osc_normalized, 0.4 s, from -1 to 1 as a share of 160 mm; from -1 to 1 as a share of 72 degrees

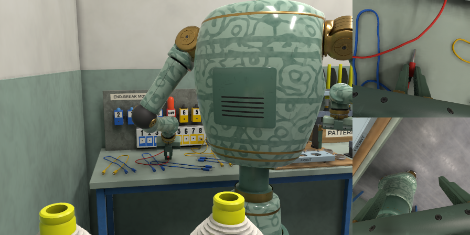R 362 -242 133, 0 0 -100, 0 -100 0, 110. L 315 496 16, 43 26 -86, 49 -87 -1, 11. Base. Camera -1039 -239 470, 88 45 -17, 45 -89 -1

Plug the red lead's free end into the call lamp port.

[0.000, 0.000, 0.000, 0.000, 0.000, 0.000, -1.00, 0.019, -0.006, 0.227, 0.000, 0.000, 0.004, 1.00, 0.000, 0.000, 0.000]
